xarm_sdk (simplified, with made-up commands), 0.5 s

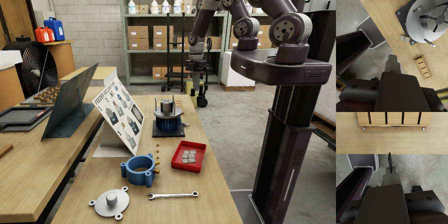R 265 -396 141, 1 0 -100, 20 -98 0, 3. L 318 -104 252, -3 4 -100, 74 -66 -5, 0. Base. Camera 488 894 534, -2 -92 -40, -100 3 -1
right.set_servo_cartesian([265.0, -396.4, 141.3, 179.9, -0.3, 11.6])
right.set_gripper_position(29)
left.set_servo_cartesian([317.9, -104.5, 251.6, -176.9, -0.5, 48.2])
left.set_gripper_position(0)
base.move(0.0, 0.0, 0.0)

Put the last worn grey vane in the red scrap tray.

right.set_servo_cartesian([264.6, -396.4, 141.5, 179.9, -0.4, 11.6])
right.set_gripper_position(2)
left.set_servo_cartesian([322.8, -111.8, 204.6, -185.8, -3.0, 16.6])
left.set_gripper_position(421)
base.move(-0.1, 0.0, 0.0)
